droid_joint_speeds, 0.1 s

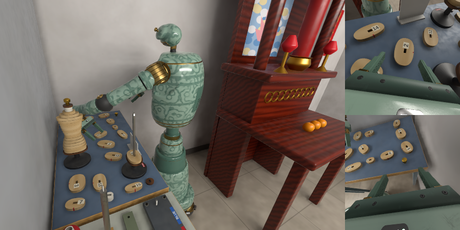R joints 16 45 -33 117 67 -57 5, 448 -151 946, 49 58 -65, 76 -65 1, 82. L joints 56 32 -65 43 142 -147 -99, 392 336 866, -71 -16 -69, -21 98 -1, 90. Torso joints 406. Base. Camera -333 1101 1485, 27 -87 -42, -94 -33 8

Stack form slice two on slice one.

[0.00, 0.00, 0.00, 0.02, -0.02, -0.01, 0.02, 0.25, -0.42, 0.27, 0.16, 0.60, -0.30, 0.37, -0.05, 0.18, 0.000, 0.000, 0.000, 0.00]
